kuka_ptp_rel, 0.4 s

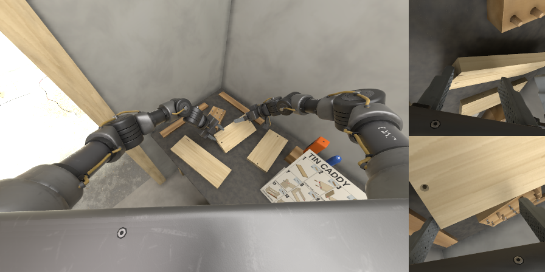R joints 71 32 -118 58 -12 22 95, 663 -240 78, 31 57 -76, -64 72 27, 107. L joints 56 3 -78 56 -49 -7 -18, 557 -89 76, 6 -59 -80, 58 -64 51, 60. Torso joints 863. Base. Camera 119 -2 764, 53 -2 -85, -3 -100 0

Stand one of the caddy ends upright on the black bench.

R: PTP_REL {A1 4.09, A2 6.35, A3 -0.02, A4 10.97, A5 -2.13, A6 -3.89, A7 -0.02}
R: GRIP(106.0)
L: PTP_REL {A1 0.64, A2 0.93, A3 -1.48, A4 15.88, A5 -1.15, A6 -17.00, A7 7.33}
L: GRIP(58.8)
